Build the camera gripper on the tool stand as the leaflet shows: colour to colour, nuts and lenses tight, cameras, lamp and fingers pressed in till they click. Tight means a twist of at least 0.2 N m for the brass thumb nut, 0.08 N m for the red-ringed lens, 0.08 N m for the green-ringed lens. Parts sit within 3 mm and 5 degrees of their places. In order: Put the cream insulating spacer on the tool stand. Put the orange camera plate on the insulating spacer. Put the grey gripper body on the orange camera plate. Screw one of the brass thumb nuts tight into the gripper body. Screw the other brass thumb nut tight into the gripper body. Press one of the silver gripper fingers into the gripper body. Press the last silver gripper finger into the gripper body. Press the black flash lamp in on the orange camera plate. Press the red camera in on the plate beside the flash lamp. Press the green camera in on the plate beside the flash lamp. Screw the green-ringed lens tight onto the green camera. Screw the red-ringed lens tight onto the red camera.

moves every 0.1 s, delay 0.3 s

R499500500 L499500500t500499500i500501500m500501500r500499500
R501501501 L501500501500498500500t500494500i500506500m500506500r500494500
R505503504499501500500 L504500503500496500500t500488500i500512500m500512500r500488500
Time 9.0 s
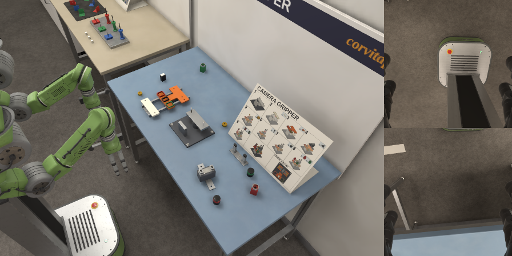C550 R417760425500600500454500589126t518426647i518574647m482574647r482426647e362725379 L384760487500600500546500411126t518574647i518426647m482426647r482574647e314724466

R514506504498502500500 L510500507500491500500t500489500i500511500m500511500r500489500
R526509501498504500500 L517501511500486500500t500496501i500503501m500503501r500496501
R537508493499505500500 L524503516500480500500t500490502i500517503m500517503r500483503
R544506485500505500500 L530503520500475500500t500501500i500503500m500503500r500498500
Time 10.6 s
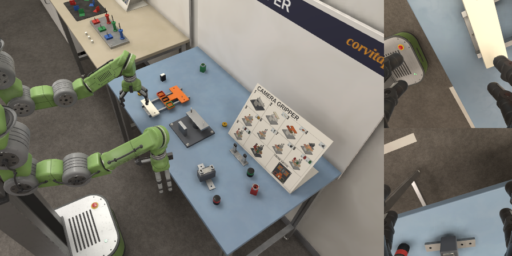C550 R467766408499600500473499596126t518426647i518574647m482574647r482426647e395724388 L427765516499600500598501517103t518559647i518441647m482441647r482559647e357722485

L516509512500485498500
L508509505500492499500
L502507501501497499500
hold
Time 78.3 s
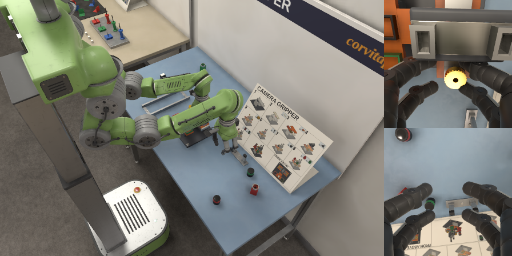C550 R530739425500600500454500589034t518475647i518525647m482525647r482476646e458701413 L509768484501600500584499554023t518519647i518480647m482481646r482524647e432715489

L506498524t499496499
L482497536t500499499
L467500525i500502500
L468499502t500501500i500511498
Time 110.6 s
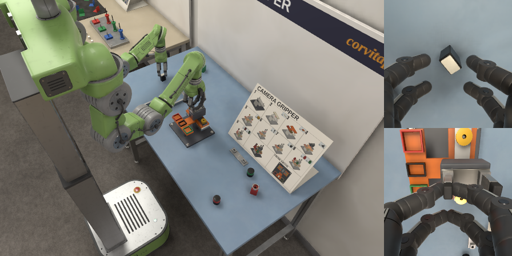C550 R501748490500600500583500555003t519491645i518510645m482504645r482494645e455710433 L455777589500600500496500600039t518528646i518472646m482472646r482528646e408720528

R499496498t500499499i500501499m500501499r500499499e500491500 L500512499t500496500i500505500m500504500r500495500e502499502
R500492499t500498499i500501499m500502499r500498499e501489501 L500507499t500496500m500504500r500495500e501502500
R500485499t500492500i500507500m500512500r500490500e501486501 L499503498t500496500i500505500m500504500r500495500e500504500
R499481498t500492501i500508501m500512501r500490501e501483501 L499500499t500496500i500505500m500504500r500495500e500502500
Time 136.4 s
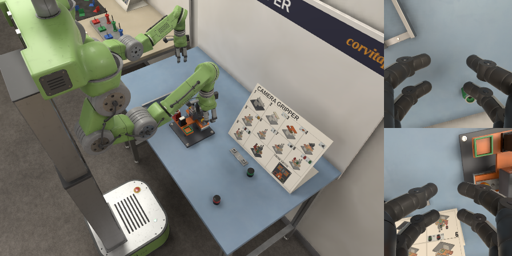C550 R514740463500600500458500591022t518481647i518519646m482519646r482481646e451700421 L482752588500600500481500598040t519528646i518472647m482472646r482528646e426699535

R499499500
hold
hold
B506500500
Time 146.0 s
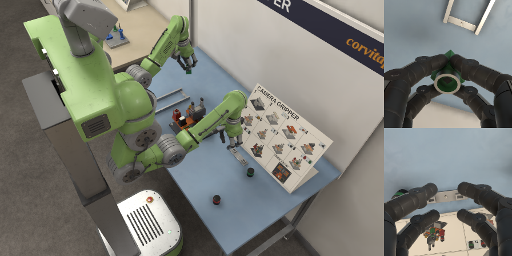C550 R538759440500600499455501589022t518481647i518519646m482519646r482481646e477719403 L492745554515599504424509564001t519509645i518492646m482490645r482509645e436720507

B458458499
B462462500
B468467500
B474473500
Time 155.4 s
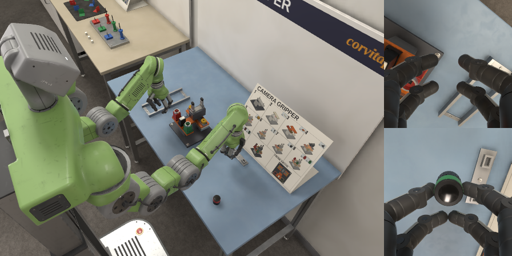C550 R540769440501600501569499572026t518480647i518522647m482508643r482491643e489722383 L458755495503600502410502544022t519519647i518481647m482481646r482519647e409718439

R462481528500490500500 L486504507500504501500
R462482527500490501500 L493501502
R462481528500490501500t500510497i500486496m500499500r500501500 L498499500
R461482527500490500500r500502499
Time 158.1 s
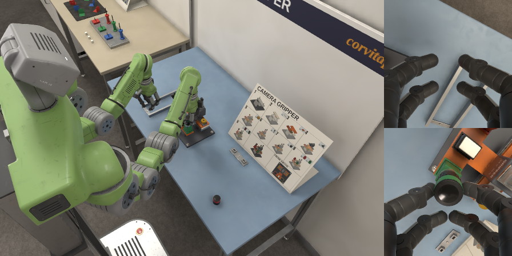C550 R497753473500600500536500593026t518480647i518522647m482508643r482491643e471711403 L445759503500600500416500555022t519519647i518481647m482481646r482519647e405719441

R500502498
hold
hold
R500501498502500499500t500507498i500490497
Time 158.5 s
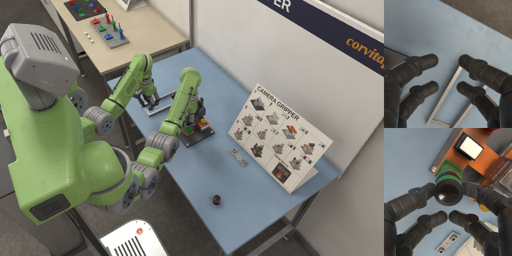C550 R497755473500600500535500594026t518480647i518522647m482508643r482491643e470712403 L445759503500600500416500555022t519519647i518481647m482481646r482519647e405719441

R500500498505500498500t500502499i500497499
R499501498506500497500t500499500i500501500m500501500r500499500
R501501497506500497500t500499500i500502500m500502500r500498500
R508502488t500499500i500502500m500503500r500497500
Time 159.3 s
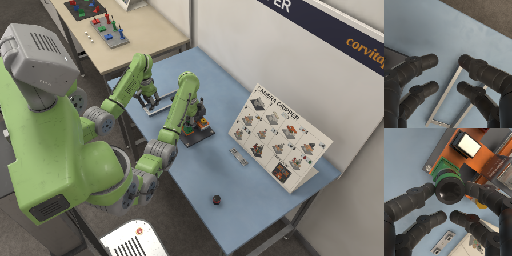C550 R498755471504600509535491593031t518478647i518525647m482510643r482490643e469718397 L445759503500600500416500555022t519519647i518481647m482481646r482519647e405719441

R465498519t500501499i500497499m500508502r500492502
R463502498501500500500m500507502r500494502
R479504481t502512498m500504501
R509503474t501504499i500499500r500498501
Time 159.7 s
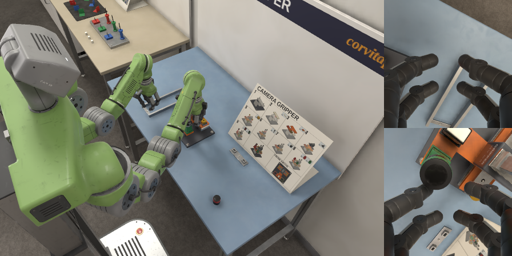C550 R502755475504600508535491593038t517473648i518527647m482515644r482484644e471715401 L445759503500600500416500555022t519519647i518481647m482481646r482519647e405719441

R533501479t500501500m500501500
R536498498t500499500i500493499 L502499497
R519496516i500489498
R489495524i500496499r500499500
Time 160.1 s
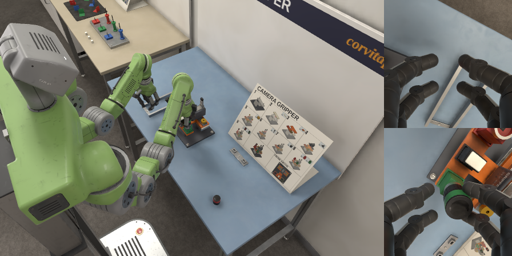C550 R493755471504599509534490593035t519478646i518529647m482522646r482479646e467720396 L444759503500600500416500555022t519519647i518481647m482481646r482519647e405719441

R464497518i500499500m500501500
R461500499
R476504482t502511498
R509504475
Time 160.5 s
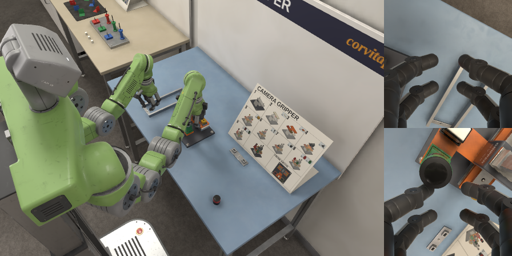C550 R502755475504600508535491593032t518475647i518522646m482522646r482478646e471715401 L446759503500600500416500555022t519519647i518481647m482481646r482519647e405719441

R534501480t500501500
R538498497m500499500
R520496515t500499501i500489498
R488495524i500497499
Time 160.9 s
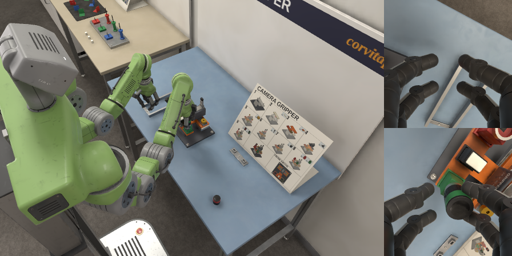C550 R493755471504599509534490593034t519478646i518528648m482524646r482477646e467720396 L444759503500600500416500555022t519519647i518481647m482481646r482519647e405719441

R463497519
R461500499
R476504483t502511498
R509504476t500504499
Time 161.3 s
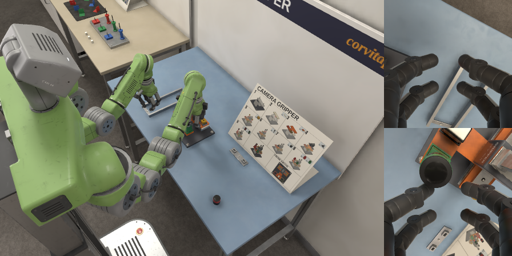C550 R502755475504600508535491593031t518475647i518522646m482523646r482477646e471715401 L446759503500600500416499555022t519519647i518481647m482481646r482519647e405719441

R534501480t500501499
R538498497t500499500
R520496515t500499500i500490498
R488495523i500497500
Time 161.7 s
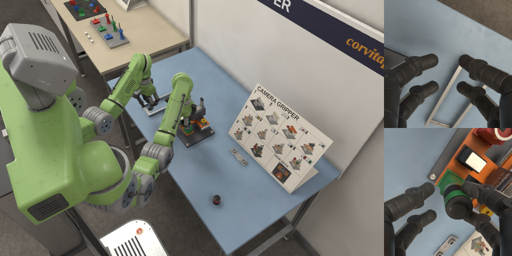C550 R493755471504599509534490593034t519478647i518527647m482524647r482477646e467720397 L444759503500600500416500555022t519519647i518481647m482481646r482519647e405719441

R462497518
R461501499
R476504483t502510498
R509504476
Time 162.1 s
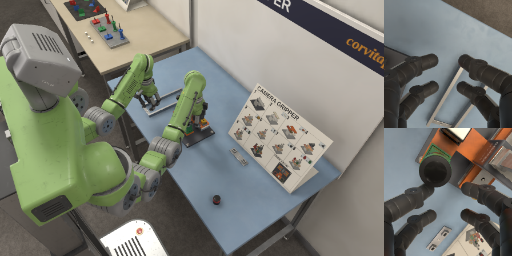C550 R502755475504600508535491593031t518476647i518523646m482523646r482477646e471715401 L446759503500600500416499555022t519519647i518481647m482481646r482519647e405719441

R535501480t500501500
R538498497
R520496515i500490498
R489494523i500497499
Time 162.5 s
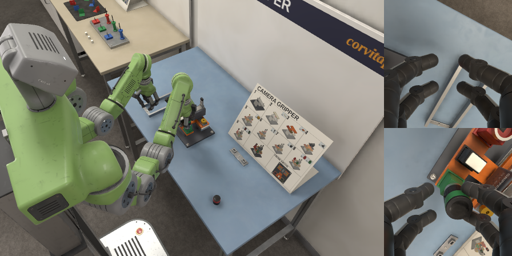C550 R492756471504599509534490593034t519478646i518527648m482524647r482477646e467721397 L444759503500600500416500555022t519519647i518481647m482481646r482519647e405719441

R463497518
R460501499
R476505483t502510498
R509504476
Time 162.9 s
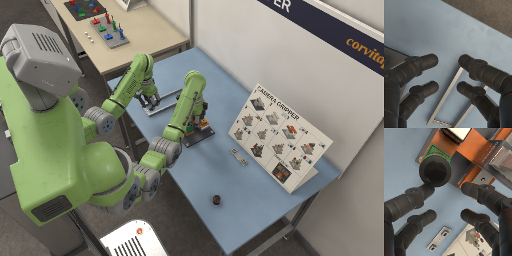C550 R501755475504600508535491593035t517471647i518522646m482523647r482477646e469716401 L446759503500600500416499555022t519519647i518481647m482481646r482519647e405719441

R534501478t500501500
R533501484t500499500
R514501490i500489498
hold
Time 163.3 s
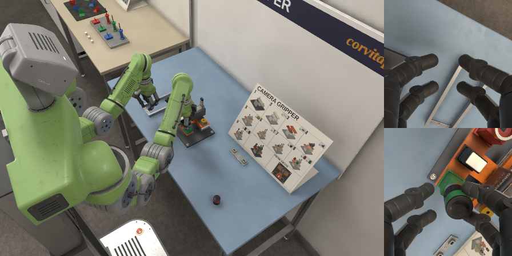C550 R493756471504599509534490593034t519478646i518527647m482524647r482477646e467721397 L444759503500600500416500555022t519519647i518481647m482481646r482519647e405719441

Ri500499500
R497498500
hold
R503498505
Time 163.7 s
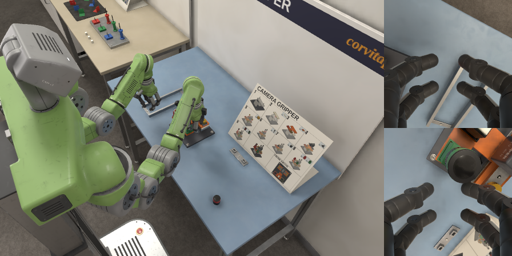C550 R502756467504600509535490593030t519477646i518522646m482523647r482477646e470721395 L446759503500600500416500555022t519519647i518481647m482481646r482519647e405719441

R508496515
R497495521
R473497520
R464500509
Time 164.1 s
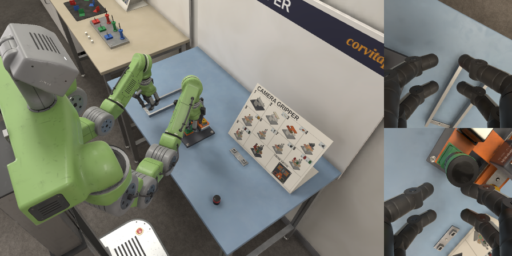C550 R501756468504600509535490593030t519477646i518522646m482523647r482477646e471720396 L445759503500600500416500555022t519519647i518481647m482481646r482519647e405719441

R471501494t501507499
R498502483t500504500
R527501479
R537499487
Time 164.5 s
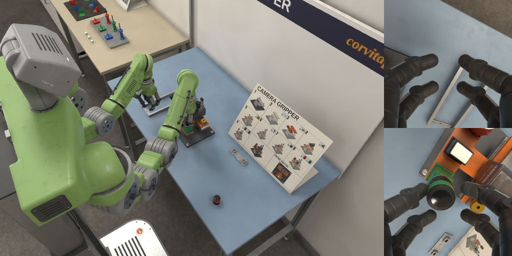C550 R494755475504600508535491593033t518474647i518522646m482523646r482477646e468717401 L446759503500600500416500555022t519519647i518481647m482481646r482519647e405719441

R527498501
R501496514
R471497519
R462499510
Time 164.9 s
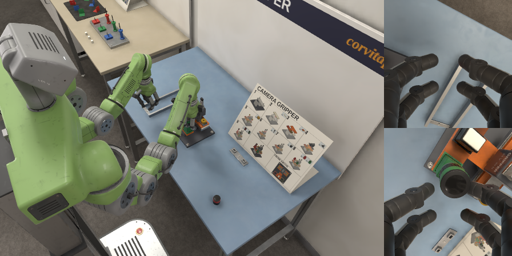C550 R500756470504600509535490593032t519477647i518526647m482523646r482477646e470720397 L445759503500600500416500555022t519519647i518481647m482481646r482519647e405719441

R470502495
R498503483
R527501478
R537499487e517493495 Le501501501
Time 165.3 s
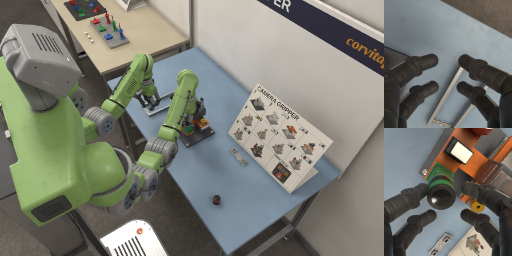C550 R494755475504600509535491593033t518474647i518523647m482523646r482477646e468717401 L445759503500600500416500555022t519519647i518481647m482481646r482519647e405719441

R527498502
R501496514
R471497519
R462499510
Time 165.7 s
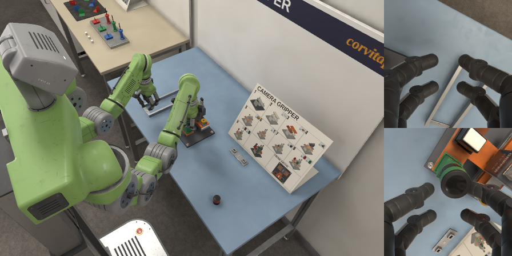C550 R500756470504600509535490593033t518477647i518526647m482523646r482477646e470719397 L445759503500600500416500555022t519519647i518481647m482481646r482519647e405719441

R471501495
R499502483
R528501479
R537499487
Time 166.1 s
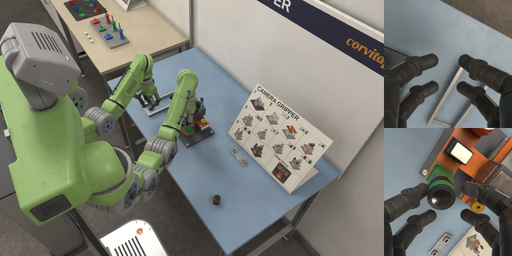C550 R494755475504600509535491593033t518474647i518523647m482523646r482477646e467716401 L445759503500600500416500555022t519519647i518481647m482481646r482519647e405719441

R527498502
R500496515
R471497519
R462499510
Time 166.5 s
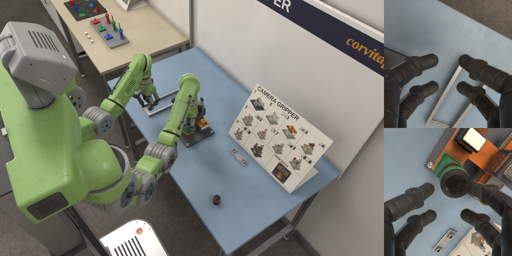C550 R500756470504600509535490593033t518477647i518526647m482523646r482477646e470719397 L445759503500600500416500555022t519519647i518481647m482481646r482519647e405719441

R471501495
R499503483
R528502478
R535499485500498501500
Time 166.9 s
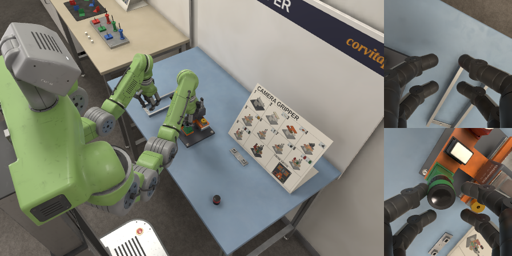C550 R493755475504600509535490593031t518476647i518523647m482523646r482477646e466718399 L445759503500600500416500555022t519519647i518481647m482481646r482519647e405719441

R523499498498493501500
R505497508497490501500i500496499
R493497510496489501500i500499500
R489498507497488500500
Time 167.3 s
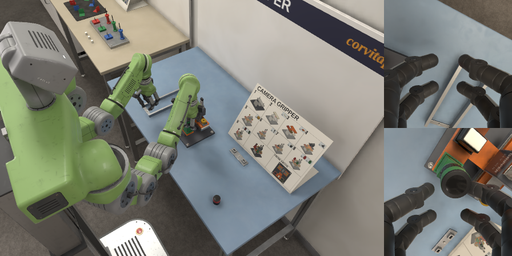C550 R500756470504600509534490594033t518477647i518526647m482523646r482477646e470719396 L445759503500600500416500555022t519519647i518481647m482481646r482519647e405719441

R490499504497488500500
R492499502497488500500
R495499501497489501500
R497499500498491501500
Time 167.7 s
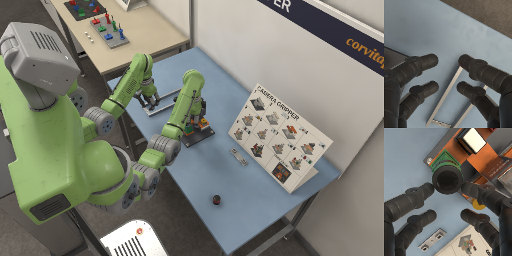C550 R500755473501600504518496598030t518477647i518523647m482523646r482477646e471714401 L445759503500600500416500555022t519519647i518481647m482481646r482519647e405719441

hold
hold
hold
Rt500506500i500495500m500495500r500505500
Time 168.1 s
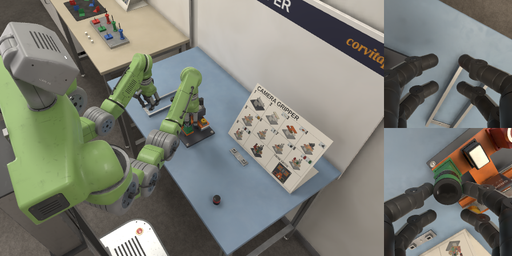C550 R497755474500600500502500600030t518477647i518523647m482523646r482477646e471710404 L445759503500600500416500555022t519519647i518481647m482481646r482519647e405719441

Rm500490500r500510500
R500499499t500500499i500499500m500495500r500505500
Rm500495500r500505500
Rt500509498i500490497m500494498r500506498
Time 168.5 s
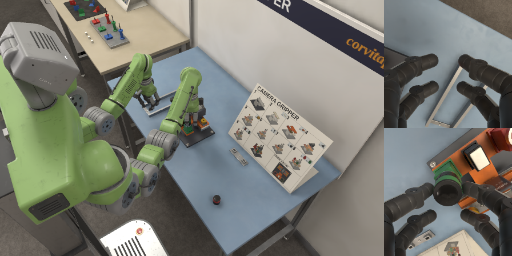C550 R497755474500600500501500600028t518479647i518522647m482521647r482479646e471710404 L445759503500600500416500555022t519519647i518481647m482481646r482519647e405719441

Rt500520493i500476490m500479490r500520490
Rt500529488i500464482m500469482r500531482
Rt500531485i500462479m500472482r500528482
R499499498500504499500m500476485r500524485
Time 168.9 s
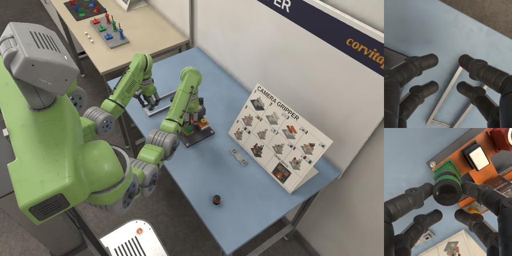C550 R497755475500600500502500600027t518479647i518521647m482512645r482488645e471710404 L445759503500600500416500555022t519519647i518481647m482481646r482519647e405719441

R499499497501511499500t500529486r500523486
R498499497501516500500m500477486
R498499496500518500500i500462480
R499499499500500500500
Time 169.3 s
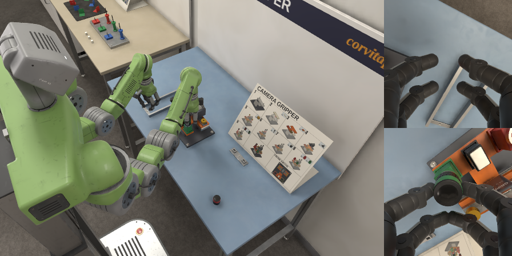C550 R497755474500600499504501600024t518481647i518521646m482505642r482495642e470710404 L445759503500600500416500555022t519519647i518481647m482481646r482519647e405719441

R500499500
hold
hold
hold
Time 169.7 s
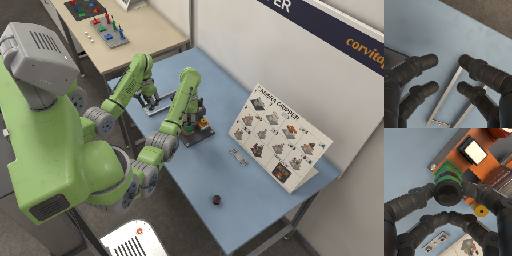C550 R497755474501600500518500598024t518481647i518521646m482505642r482495642e470711403 L445759503500600500416500555022t519519647i518481647m482481646r482519647e405719441

R499499499500501500500
R499500498501505500500
R500500497501510501500
R499500497501512501500
R499500497500513500500
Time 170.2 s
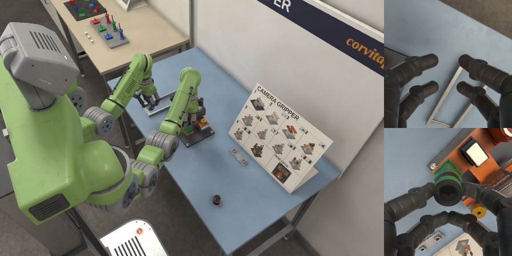C550 R497755474501600500516500599024t519481647i518521646m482505642r482495642e470711404 L445759503500600500416500555022t519519647i518481647m482481646r482519647e405719441

R499500497500513500500
R499500497500512500500
R499500498500508500500
hold
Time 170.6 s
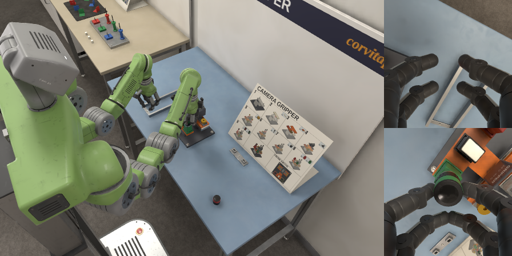C550 R497756473500600500533500595024t518481647i518521646m482505642r482495642e470712403 L445759503500600500416500555022t519519647i518481647m482481646r482519647e405719441

hold
R500499499t501521491i500471487m500483491r500517491 Lt500503500i500498500m500497500r500502500
Rt500507498i500489497m500494498r500506498 Lt500508500i500492500m500492500r500508500
R500498499t500499500i500501500m500501500r500499500 Lt500513500i500487500m500487500r500513500
R500497498t500499500 Lt500516500i500483500m500483500r500517500
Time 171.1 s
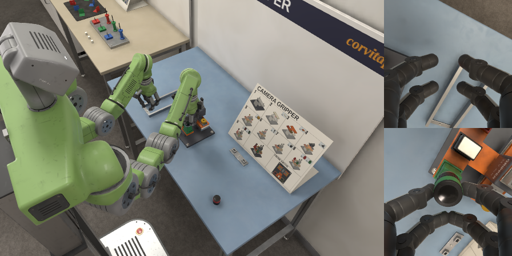C550 R497756473500600500540500591024t517481647i518521646m482505642r482495642e470713403 L445759503500600500416500555022t519519647i518481647m482481646r482519647e405719441

R500493498t500499499i500502499m500501499r500499499 Lt500514500i500485500m500485500r500515500
R500487497t500499500i500502500m500502500r500498500 L500499498
R503481488t501495500i500505500m500508501r500492501 L503499494
R507480475500499500500t501493500i500507500m500515503r500485503 L507500488
